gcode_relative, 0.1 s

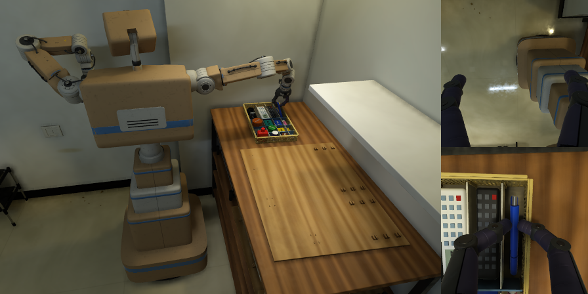R 265 -765 58, 36 -3 -93, -8 -100 0, 6, tips 0 -11 146, 0 11 146. L 306 270 165, 0 0 -100, 0 -100 0, 126, tips 0 75 146, 0 -74 147. Base. Camera -1161 -133 882, 78 -15 -60, -18 -98 1

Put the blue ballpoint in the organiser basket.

T1 G91 G1 X0.0 Y0.0 Z0.0 A0.0 B0.0 C0.0 S4.5
T1 M100 (thumb) 0.0 -3.1 0.0
T1 M100 (index) 0.0 4.0 1.0
